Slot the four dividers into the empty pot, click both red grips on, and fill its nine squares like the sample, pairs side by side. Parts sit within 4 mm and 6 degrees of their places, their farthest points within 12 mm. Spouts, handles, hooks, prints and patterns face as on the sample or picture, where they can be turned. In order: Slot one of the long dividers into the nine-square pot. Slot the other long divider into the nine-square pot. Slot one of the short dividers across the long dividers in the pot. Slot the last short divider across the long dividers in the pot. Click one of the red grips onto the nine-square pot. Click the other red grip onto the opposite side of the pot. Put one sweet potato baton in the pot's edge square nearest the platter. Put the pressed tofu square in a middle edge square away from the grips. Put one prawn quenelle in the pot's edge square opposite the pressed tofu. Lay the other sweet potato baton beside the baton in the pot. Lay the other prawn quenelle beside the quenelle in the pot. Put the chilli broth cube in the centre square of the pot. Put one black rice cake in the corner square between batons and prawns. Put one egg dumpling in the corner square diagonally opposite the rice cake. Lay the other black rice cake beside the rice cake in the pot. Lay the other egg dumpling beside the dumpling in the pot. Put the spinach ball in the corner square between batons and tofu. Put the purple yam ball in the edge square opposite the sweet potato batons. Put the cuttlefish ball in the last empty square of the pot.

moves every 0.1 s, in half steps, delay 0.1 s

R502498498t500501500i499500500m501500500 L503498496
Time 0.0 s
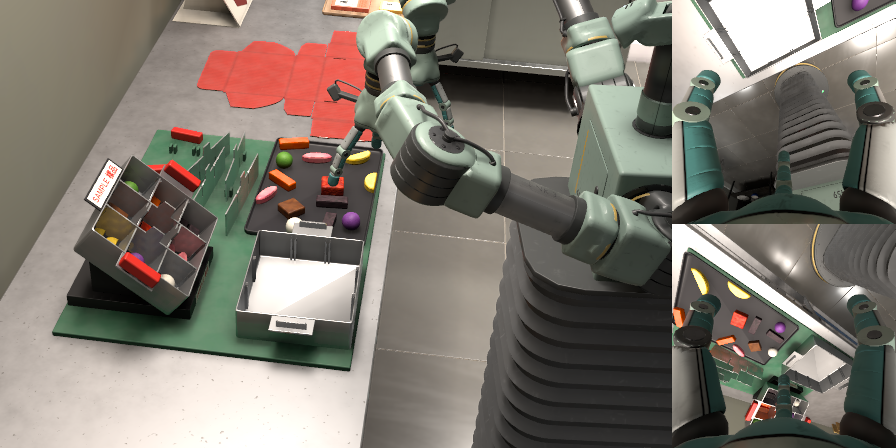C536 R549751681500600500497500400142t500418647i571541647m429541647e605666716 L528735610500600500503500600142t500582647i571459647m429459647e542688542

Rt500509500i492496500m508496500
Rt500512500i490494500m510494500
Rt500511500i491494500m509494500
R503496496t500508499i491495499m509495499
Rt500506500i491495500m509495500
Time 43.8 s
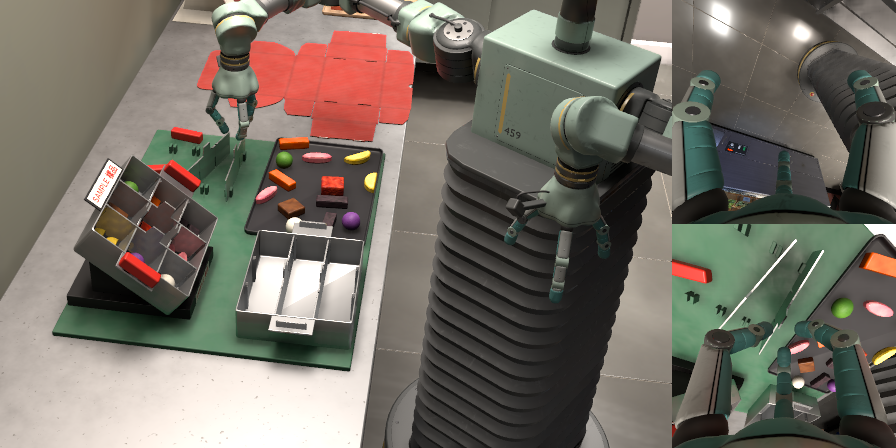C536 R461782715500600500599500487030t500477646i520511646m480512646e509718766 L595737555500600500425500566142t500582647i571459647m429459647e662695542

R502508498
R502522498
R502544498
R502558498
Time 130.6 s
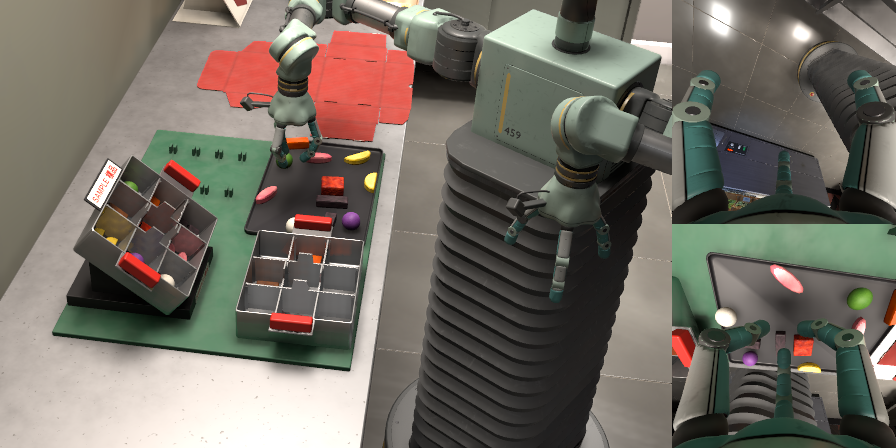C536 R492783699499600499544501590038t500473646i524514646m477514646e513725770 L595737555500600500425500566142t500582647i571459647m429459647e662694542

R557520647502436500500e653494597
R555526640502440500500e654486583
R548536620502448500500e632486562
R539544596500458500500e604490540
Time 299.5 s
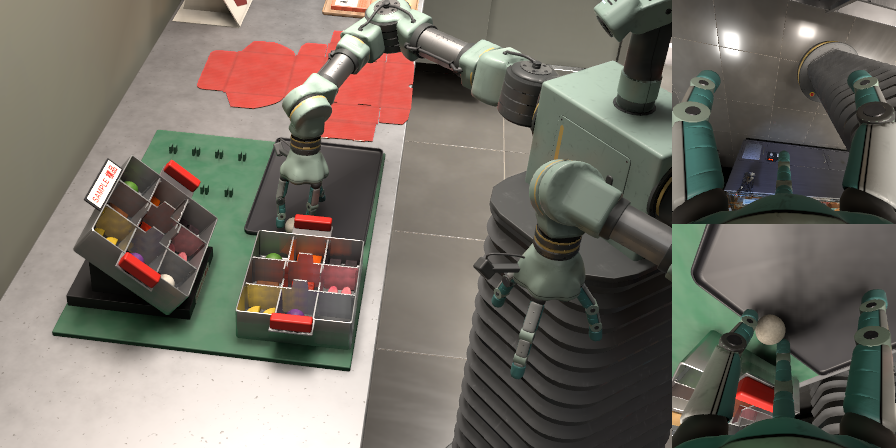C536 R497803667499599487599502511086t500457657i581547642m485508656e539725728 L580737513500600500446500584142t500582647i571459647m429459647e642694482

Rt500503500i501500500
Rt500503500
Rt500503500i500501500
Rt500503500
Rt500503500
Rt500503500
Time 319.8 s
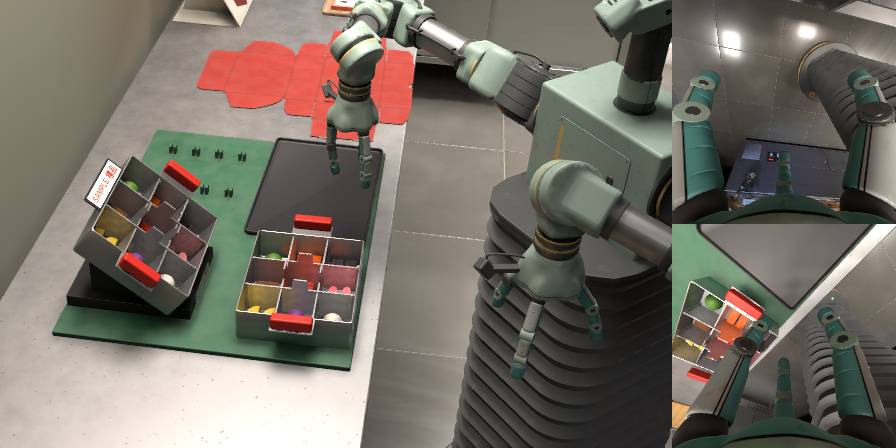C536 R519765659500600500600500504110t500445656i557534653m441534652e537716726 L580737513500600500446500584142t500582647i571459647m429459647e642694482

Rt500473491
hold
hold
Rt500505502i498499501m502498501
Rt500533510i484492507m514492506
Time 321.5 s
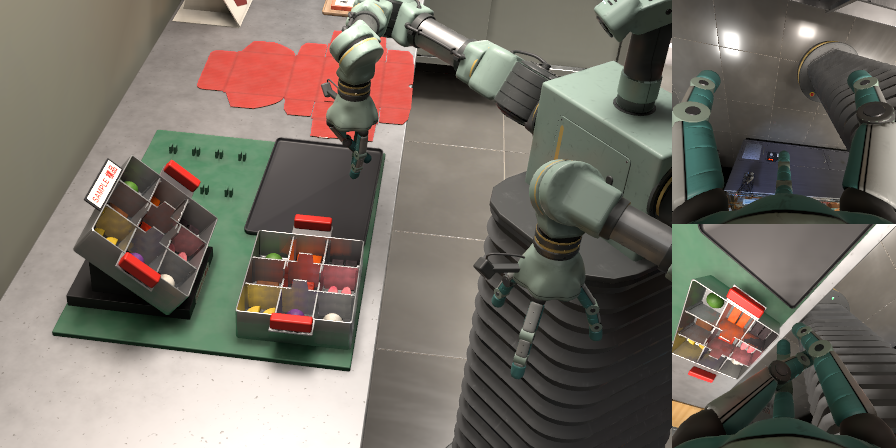C536 R519764658500600500600500504030t500534630i513512655m484508655e536715725 L580737513500600500446500584142t500582647i571459647m429459647e642694482

R472550380504498501500
R472576378
R476598391502496500500
R484606421
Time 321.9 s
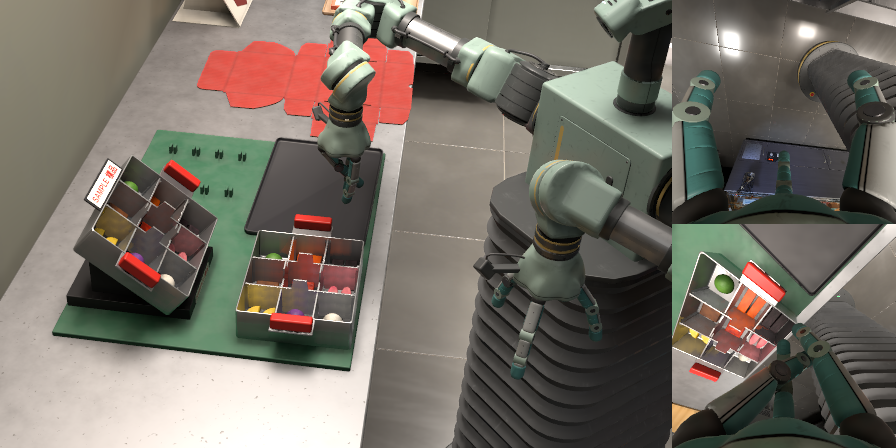C536 R514772639500600503600500505030t500534630i513513655m484508655e521709705 L580737513500600500446500584142t500582647i571459647m429459647e641694482

R493602454500498500500
R498590479
R501580494
R502572500
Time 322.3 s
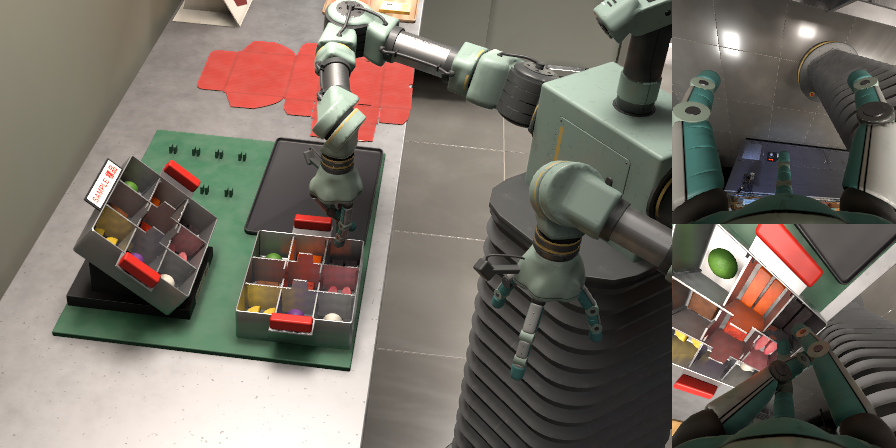C536 R512788631500600504600499506030t500534630i513513655m484508655e517716698 L580737513500600500446500584142t500582647i571459647m429459647e642694482

R502562500
R502550500
R502538500
R502526500
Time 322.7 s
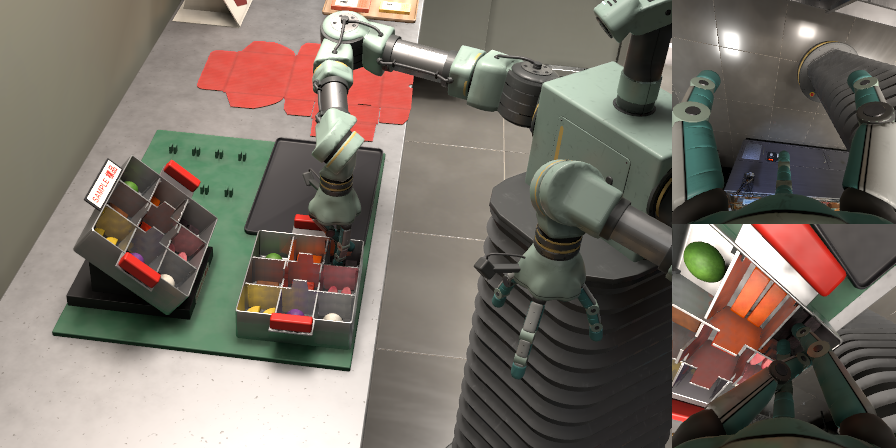C536 R512798631500600503600500506030t500534630i513513655m484508655e516720697 L580737513500600500446500584142t500582647i571459647m429459647e642694482

hold
hold
hold
hold
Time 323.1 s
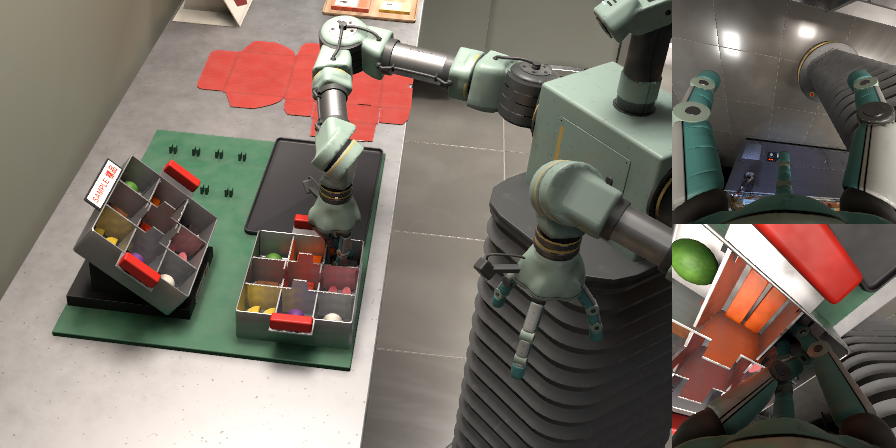C536 R512801631500600503600500506030t500534630i513513655m484508655e516721697 L580737513500600500446500584142t500582647i571459647m429459647e642694482

hold
R502500500
R502502500
hold
R502502500
hold
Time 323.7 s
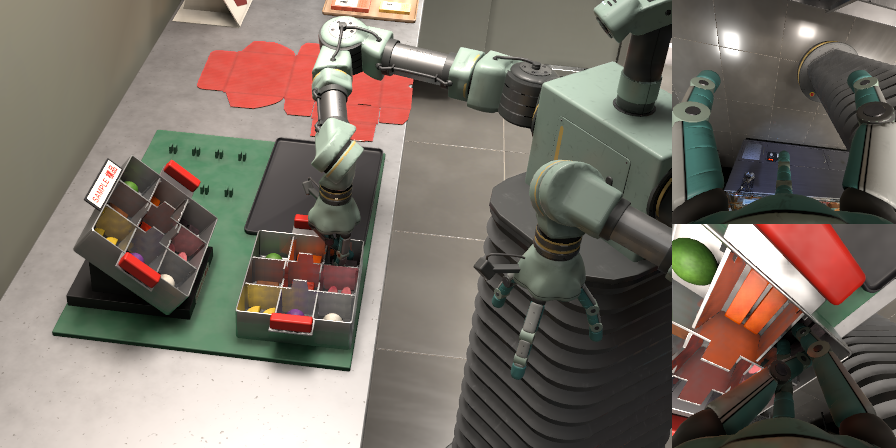C536 R512801631500600503600500506030t500534630i513513655m485508655e516722696 L580737513500600500446500584142t500582647i571459647m429459647e642694482

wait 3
Rm500499500
R502498502
R500498502
R499498504
R497500504
R497498504
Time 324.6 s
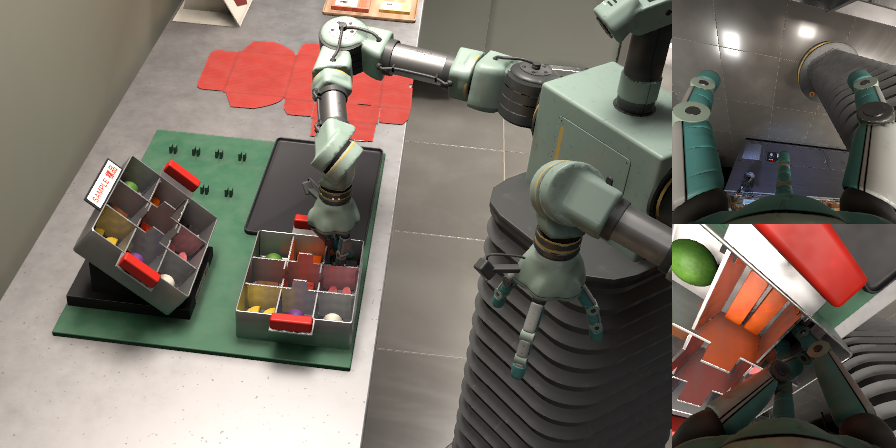C536 R512801631500600503600500506029t500534630i513513655m485508655e516722697 L580737513500600500446500584142t500582647i571459647m429459647e642694482

hold
R500498502
R500500502m500500501
hold
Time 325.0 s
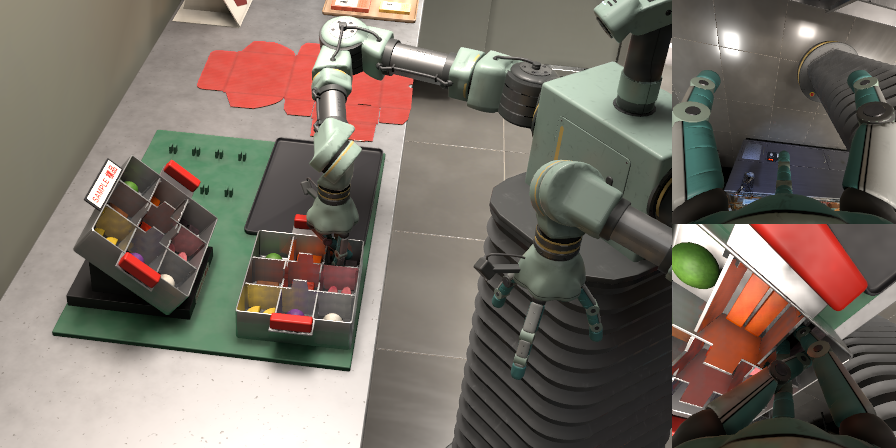C536 R511801631500600503600500506029t500534630i513513655m485508655e516722697 L580737513500600500446500584142t500582647i571459647m429459647e642694482

hold
hold
R502488500m501500500
R502476500m502499499
R502456500m499501500
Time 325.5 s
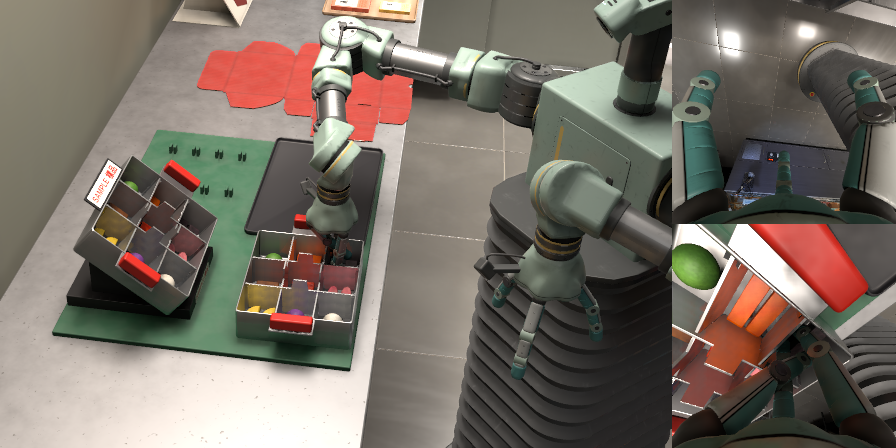C536 R511801632500600503600500506029t500534630i513513655m485508656e516721697 L580737513500600500446500584142t500582647i571459647m429459647e642694482

R504438499500502500500
R508422491498510500500m498501500
R516414483498520502500
R522428474496530501500
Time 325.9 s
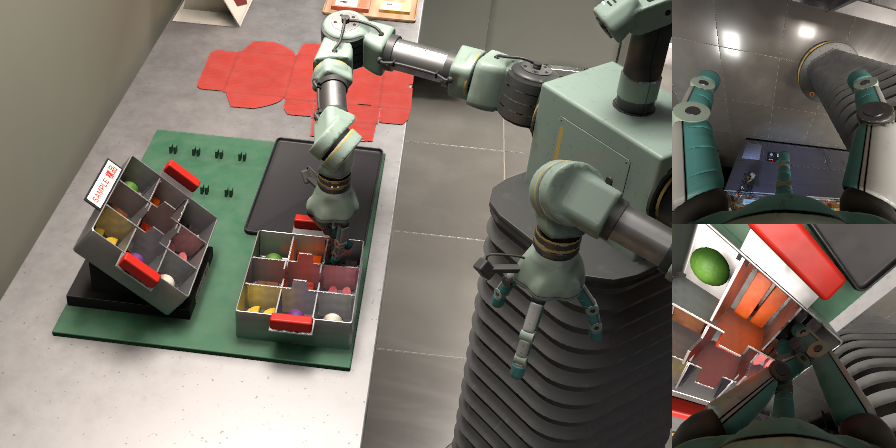C536 R511792631500600503600500504029t500534630i513513655m485508655e517717698 L580737513500600500446500584142t500582647i571459647m429459647e642694482

R527448469496536501500
R524472472496532499500
R519488479498524500500
R513496488500516500500
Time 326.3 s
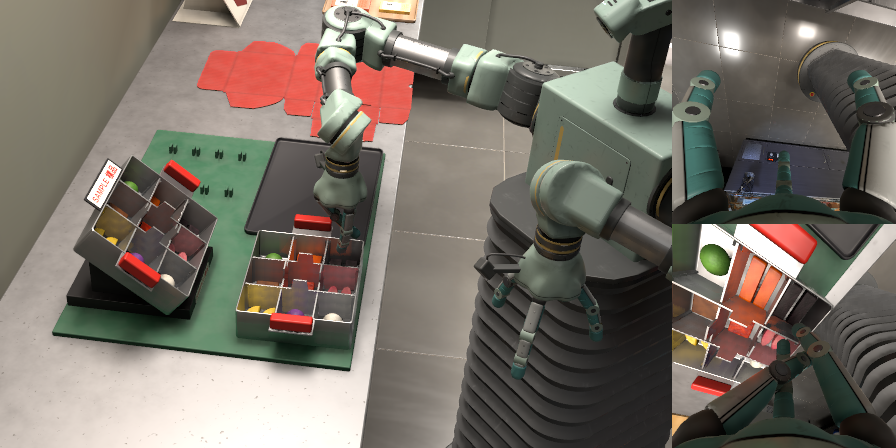C536 R515784626500600500599500486029t500534630i513513655m485508655e516715696 L580737513500600500446500584142t500582647i571459647m429459647e642694482

hold
hold
hold
hold
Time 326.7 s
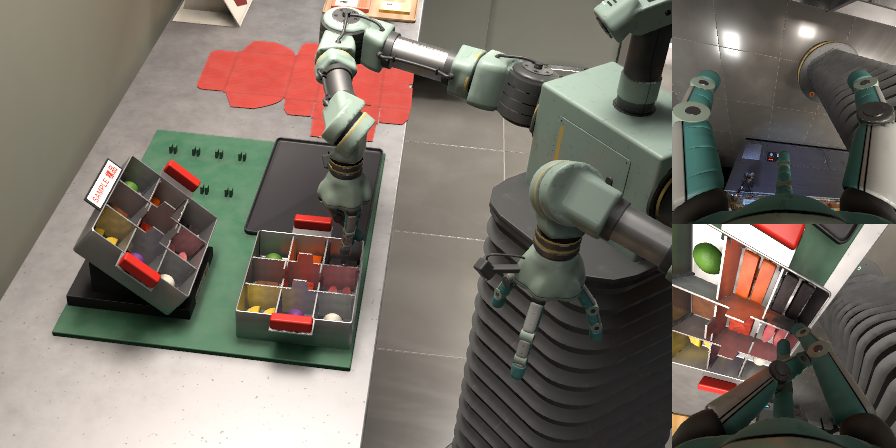C536 R516784625500600501598500481030t500534630i513513655m485508655e515715695 L580737513500600500446500584142t500582647i571459647m429459647e642694482

R499496504500496500500
R494496509500490500500
R485502521502480500500
R479512530502470498500
R476532536504466499500
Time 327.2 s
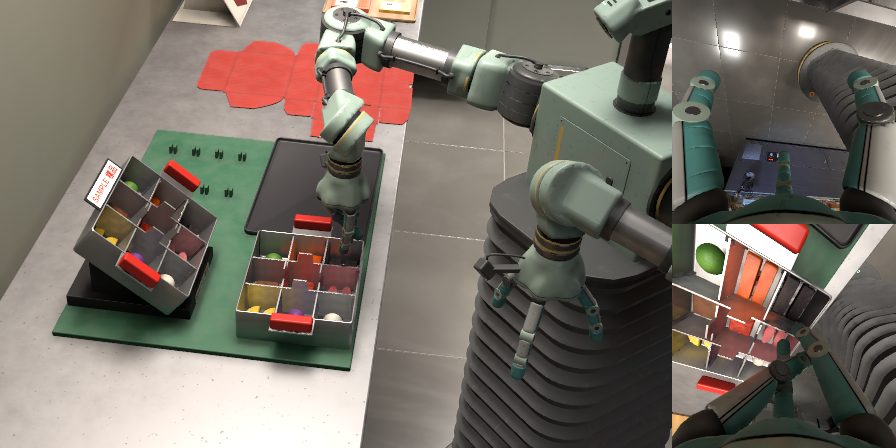C536 R514784627500600501599500487030t500534630i513513655m485508655e516715697 L580737513500600500446500584142t500582647i571459647m429459647e642694482

R477548534504468499500
R484560525502478500500
R491562514502486500500e496520497
R499554506500494500500
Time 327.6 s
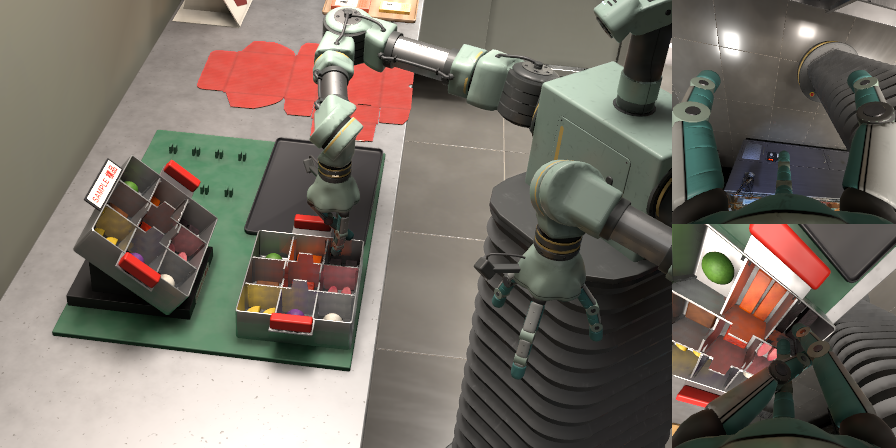C536 R511792632501600503600499503030t500534630i513513655m485508655e517719699 L580737513500600500446500584142t500582647i571459647m429459647e642694482

R502542502
R502532500
R502524500
R502514500
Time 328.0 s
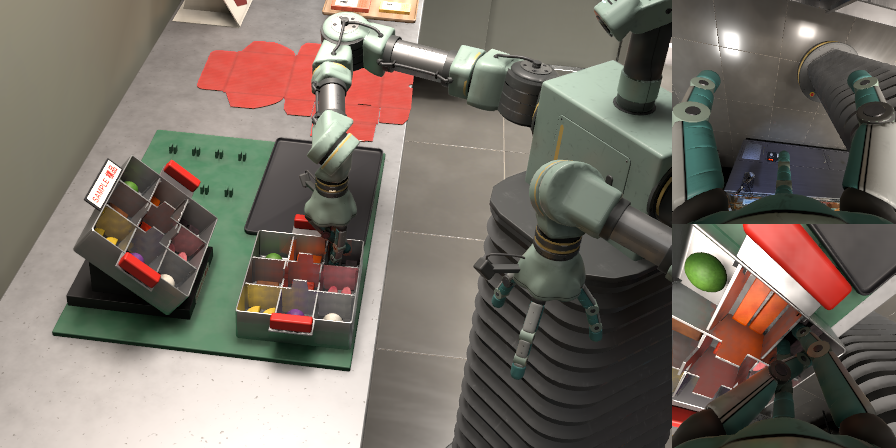C536 R510799632501600503600499505030t500534630i513513655m485508655e516721698 L580737513500600500446500584142t500582647i571459647m429459647e642694482

hold
hold
hold
hold
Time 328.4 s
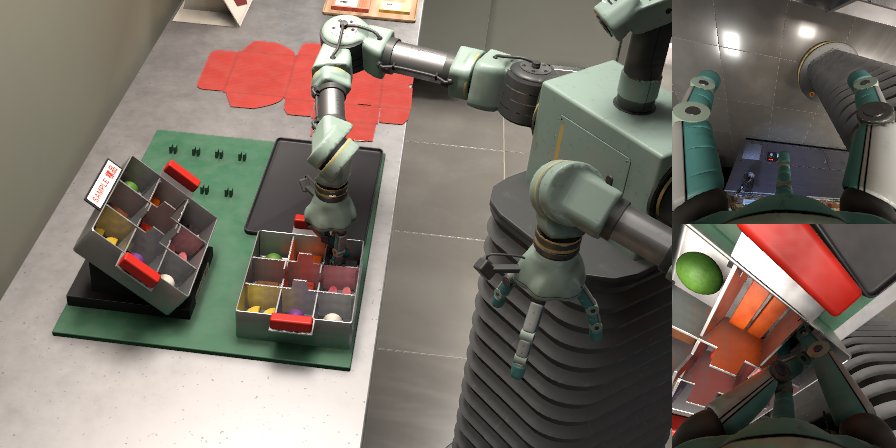C536 R510801632501600503600499505030t500534630i513513655m485508655e516721698 L580737513500600500446500584142t500582647i571459647m429459647e642694482

R502498500
R502500500
R502502500
R502502500
hold
R502500500
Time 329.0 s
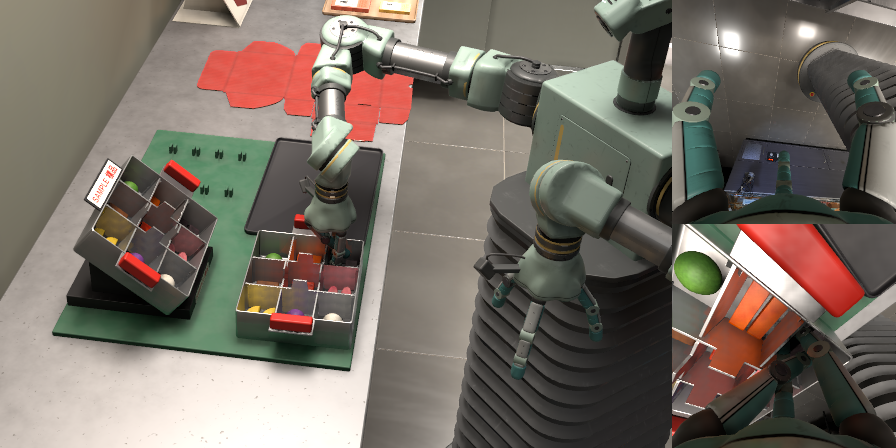C536 R510801632501600503600499505029t500534630i513513655m485508655e516722698 L580737513500600500446500584142t500582647i571459647m429459647e642694482

Rm501500500
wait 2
R504500501m499500500
hold
R504498499
R504498499m500500501
hold
R504500499m499501501
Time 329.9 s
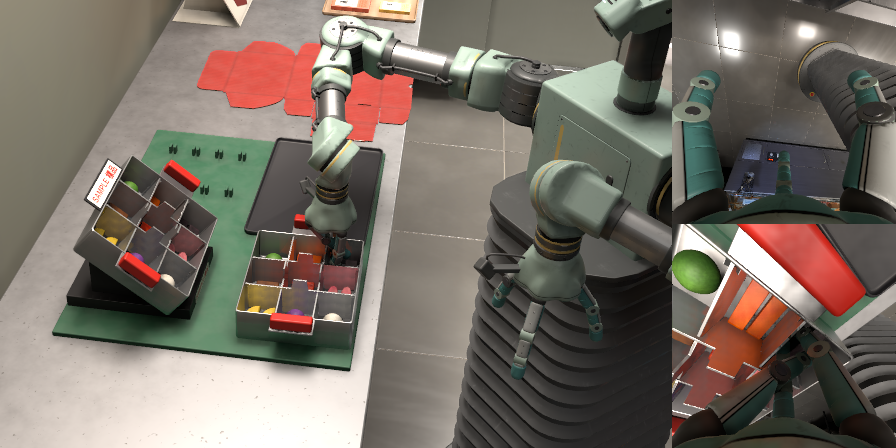C536 R511801632501600503600499505029t500534630i513513655m485507656e516722698 L580737513500600500446500584142t500582647i571459647m429459647e642694482

Rm499501500
Rm504498499
R504498501m498502500
Rm497502500
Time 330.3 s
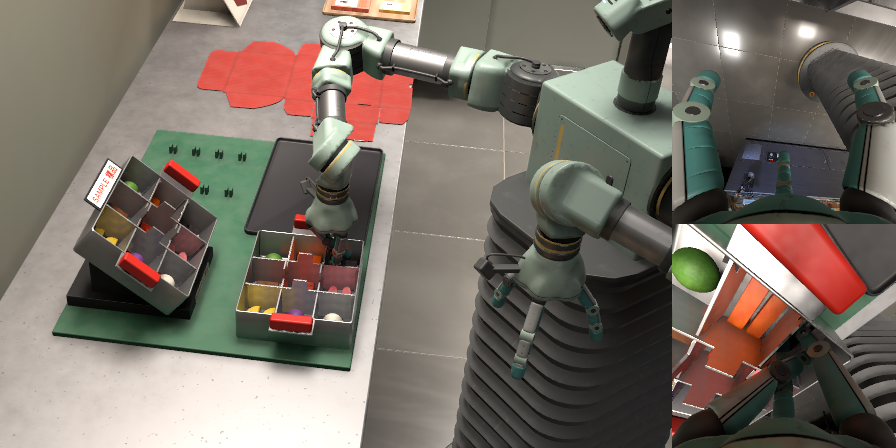C536 R511802632501600503600499505028t500534630i513513655m487507655e516722697 L580737513500600500446500584142t500582647i571459647m429459647e642694482

hold
Rm501500499
Rm501499499
Rm495503501
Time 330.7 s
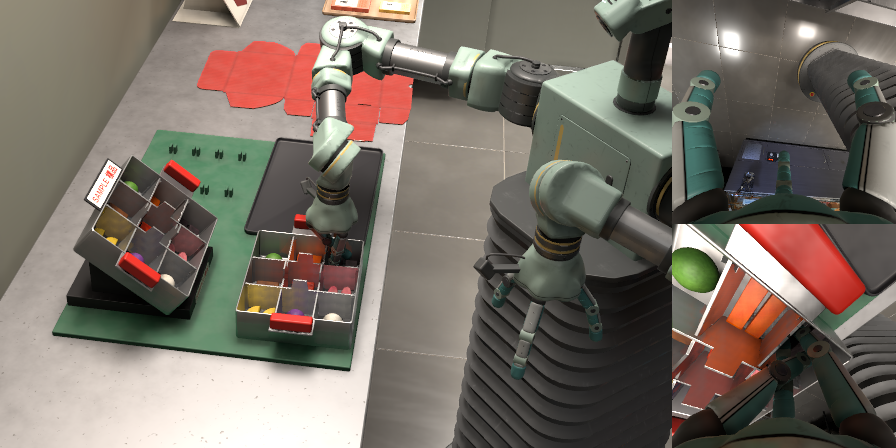C536 R511802632501600503600499505024t500534630i512512655m492504654e516722697 L580737513500600500446500584142t500582647i571459647m429459647e642694482

hold
Rt500501499
R502496500t500500501i501500500
R502492500
R502482500m495503501
R502466500
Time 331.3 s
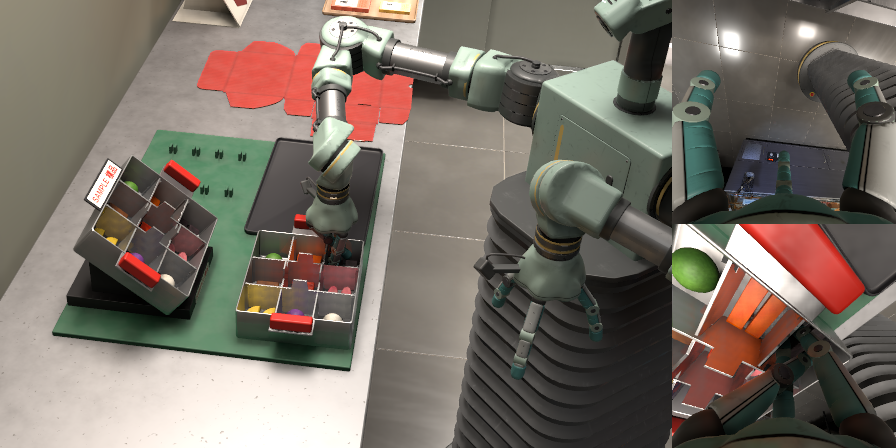C536 R511801632501600503600499505025t500534630i513512655m490505654e516722698 L580737513500600500446500584142t500582647i571459647m429459647e642694482

R502448500
R502428498
R512418490
R527420477498500502500
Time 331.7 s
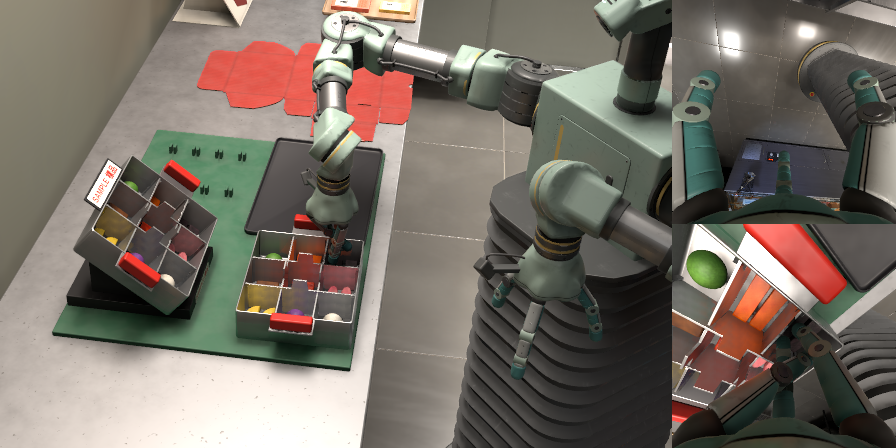C536 R511793632500600503600499505025t500533630i513512655m490505654e517718699 L580737513500600500446500584142t500582647i571459647m429459647e642694482

R537438469496500501500
R535462469
R527482477
R515492487498500500500
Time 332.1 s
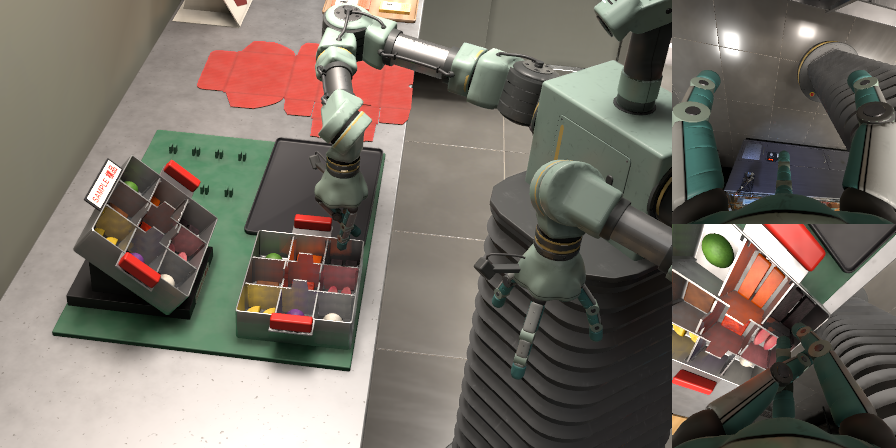C536 R515784627500600501600500505025t500533630i513512655m490505654e516715696 L580737513500600500446500584142t500582647i571459647m429459647e642694482

hold
R504498499
hold
hold
hold
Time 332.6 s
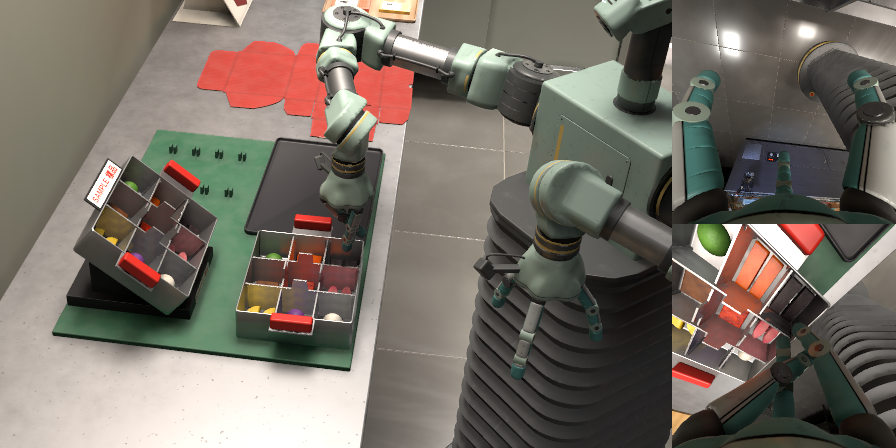C536 R517784626500600500600500505025t500533630i513512655m490505654e516715696 L580737513500600500446500584142t500582647i571459647m429459647e642694482

R504488503
R503476507
R504454519
R504436538
R507422567
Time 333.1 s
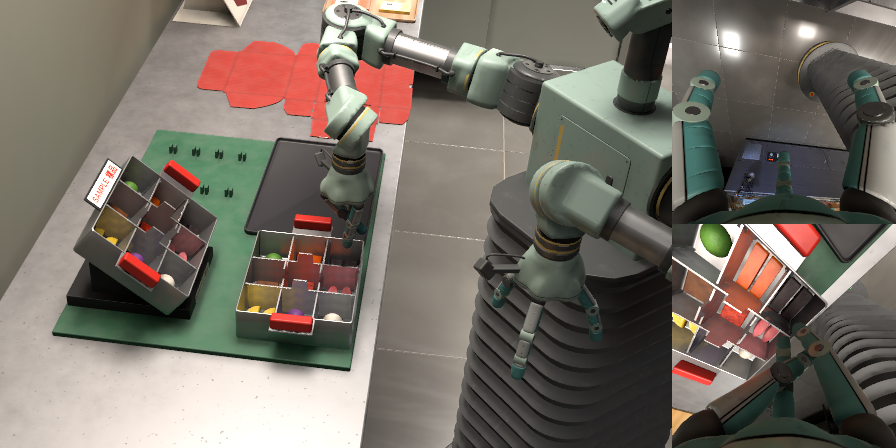C536 R517782627500600500600500505025t500533630i513512655m490505654e516714697 L580737513500600500446500584142t500582647i571459647m429459647e642694482

R507418593
R511422615
R511430623
R512448619
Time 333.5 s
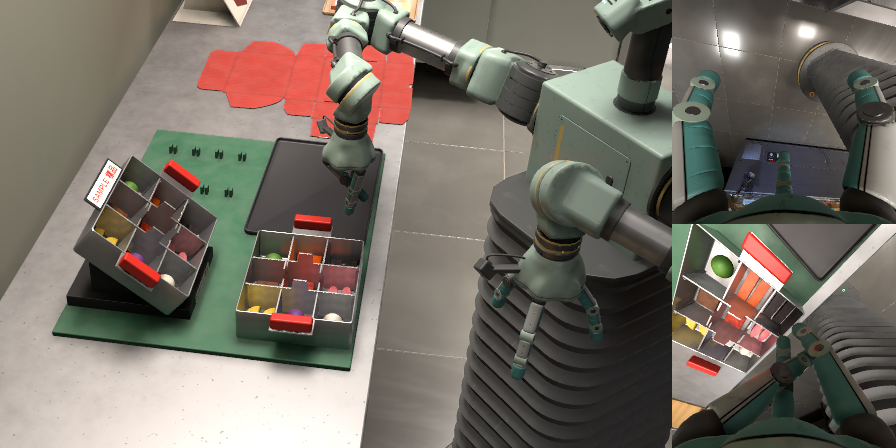C536 R517768642500600500600500505025t500533630i513512655m490505654e527711714 L580737513500600500446500584142t500582647i571459647m429459647e642694482

R511466604
R508488577
R504504548
R503508523
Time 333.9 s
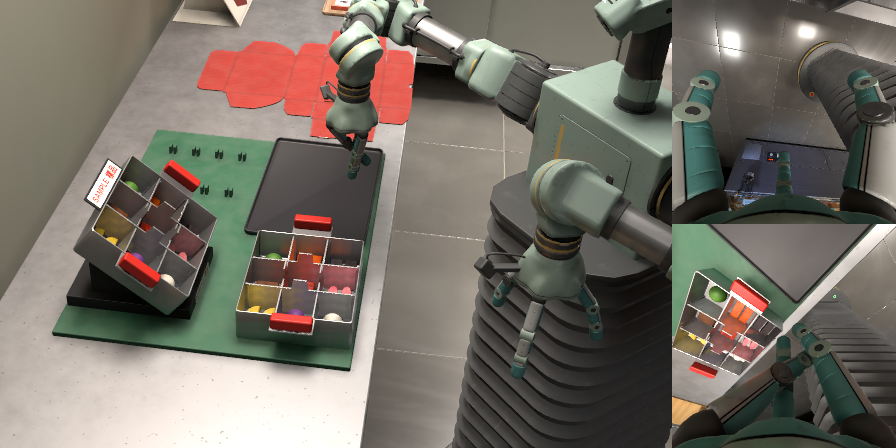C536 R519763657500600500600500505025t500533630i513512655m490505654e536716725 L580737513500600500446500584142t500582647i571459647m429459647e642694482

hold
hold
hold
hold
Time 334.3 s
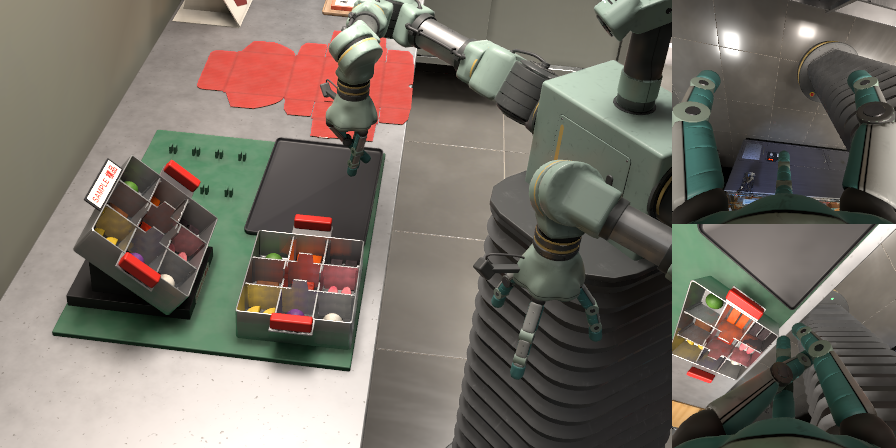C536 R519765659500600500600500505025t500533630i513512655m490505654e537716726 L580737513500600500446500584142t500582647i571459647m429459647e641694482

Rt500495504i503502501m492505502
Rt500470519i517509502m478513503
Rt500439526i538519499m458525500
Rt500414517i549524493m450529494
Rt500416498i542521489m455526489
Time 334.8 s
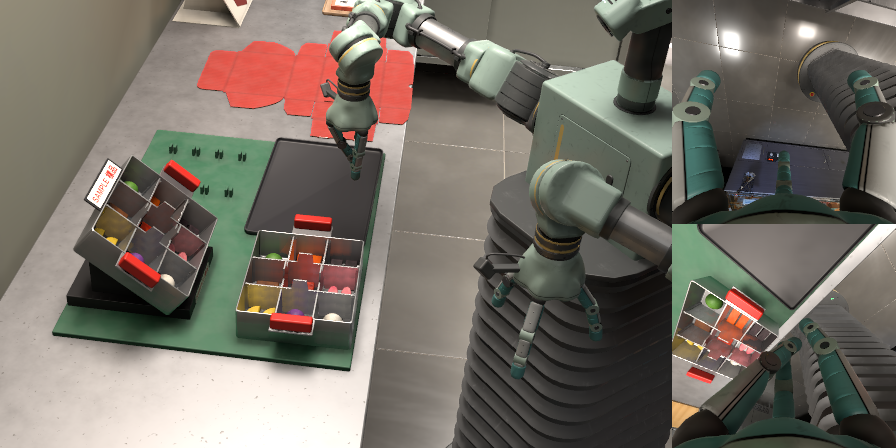C536 R519765659500600500600500505045t500490654i537524657m467519658e537716726 L580737513500600500446500584142t500582647i571459647m429459647e642694482

Ri526513491m470518489
Rt500473491
hold
hold
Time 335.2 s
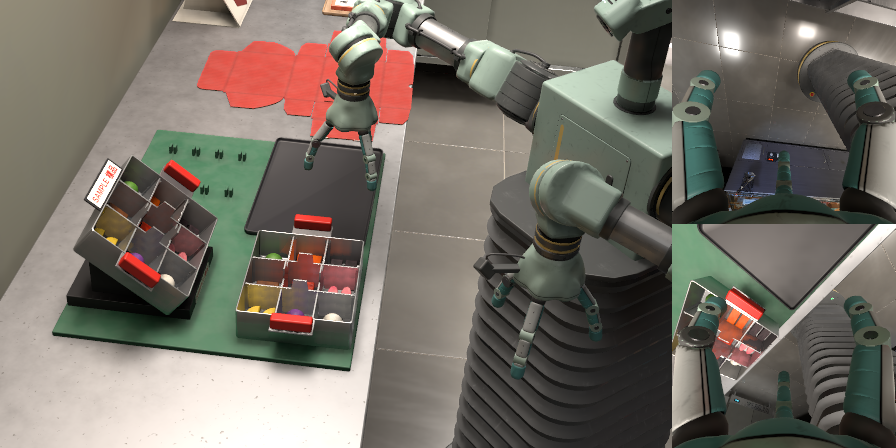C536 R519765659500600500600500505142t500420647i570541647m431540648e537716726 L580737513500600500446500584142t500582647i571459647m429459647e642694482

hold
hold
hold
hold
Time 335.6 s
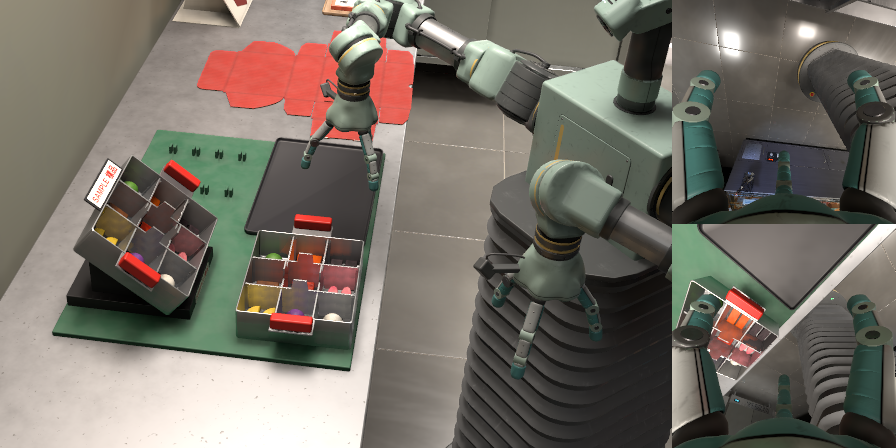C536 R519765659500600500600500505142t500418646i571541647m429541647e537716726 L580737513500600500446500584142t500582647i571459647m429459647e642694482

hold
hold
hold
hold
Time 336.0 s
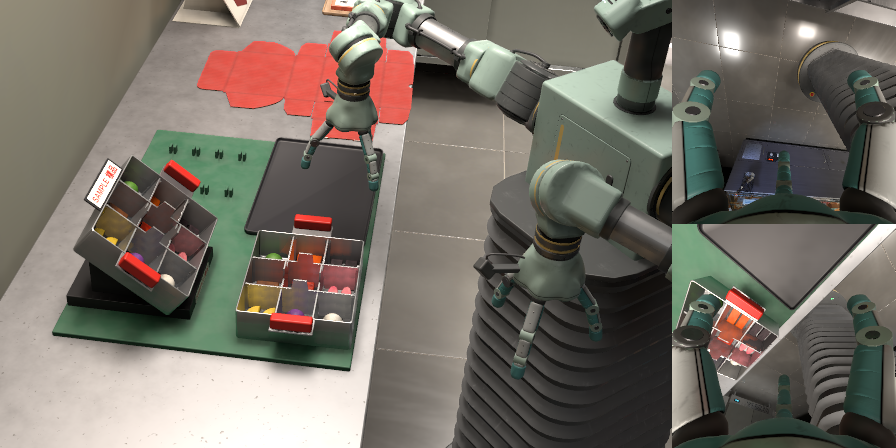C536 R519765659500600500600500505142t500418646i571541647m429541647e537716726 L580737513500600500446500584142t500582647i571459647m429459647e642694482

hold
hold
hold
hold
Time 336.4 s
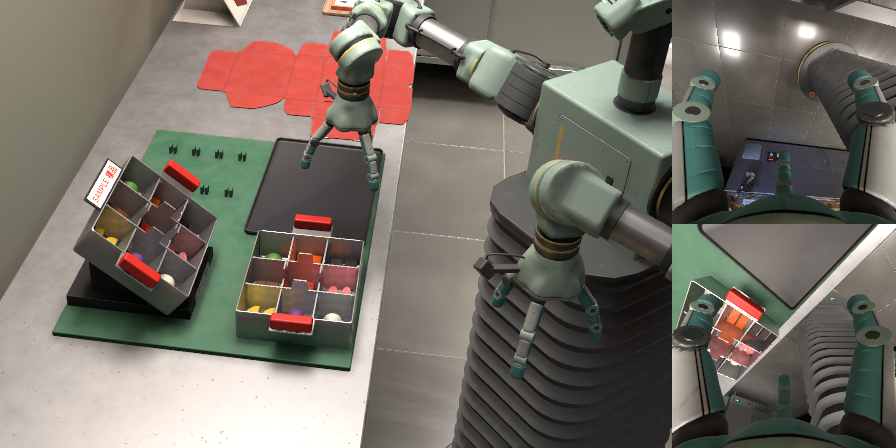C536 R519765659500600500600500505142t500418646i571541647m429541647e537716726 L580737513500600500446500584142t500582647i571459647m429459647e642694482

done
